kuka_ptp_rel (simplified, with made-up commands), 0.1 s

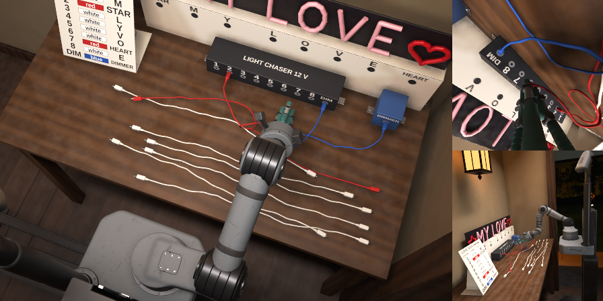R joints 85 -83 51 121 12 -62 108, 640 -155 78, 87 4 -49, -49 -2 -87, 16. Torso joints 740. Base. Camera -74 -238 1522, 34 14 -93, 35 -94 -1

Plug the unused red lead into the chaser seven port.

PTP_REL {A1 -0.71, A2 0.66, A3 1.21, A4 -1.40, A5 0.34, A6 0.25, A7 -0.04}
GRIP(8.5)
